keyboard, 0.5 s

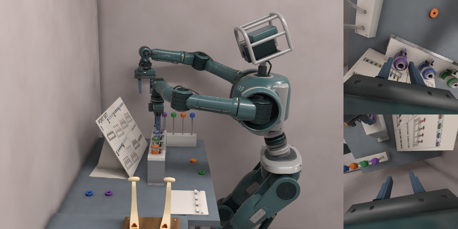R -131 477 1962, 1 100 -1, -100 1 1, 45. L -59 602 1762, 0 100 1, 15 1 -99, 43. Base. Camera 1525, 1 29 96, 100 -2 0

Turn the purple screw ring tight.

L> d1 s1 q64 l1
